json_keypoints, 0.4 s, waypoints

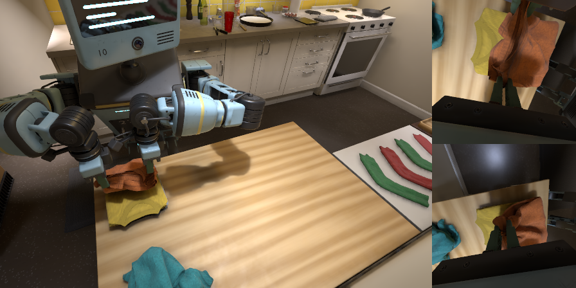R 458 -116 129, -2 2 -100, -98 -18 1, 11. L 433 13 128, 1 -11 -99, -98 -18 1, 8. Base. Camera 912 74 648, -70 23 -68, 27 96 4
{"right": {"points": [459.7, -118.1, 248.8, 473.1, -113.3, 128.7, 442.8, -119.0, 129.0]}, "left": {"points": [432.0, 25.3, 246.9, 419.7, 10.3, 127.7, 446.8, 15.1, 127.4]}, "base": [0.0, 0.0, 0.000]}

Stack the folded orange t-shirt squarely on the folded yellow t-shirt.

{"right": {"points": [483.5, -113.8, 211.4, 495.0, -109.3, 91.3, 468.8, -114.1, 91.6]}, "left": {"points": [456.4, 30.0, 209.9, 445.9, 15.1, 90.7, 469.9, 19.4, 90.5]}, "base": [0.2, 0.0, 0.000]}
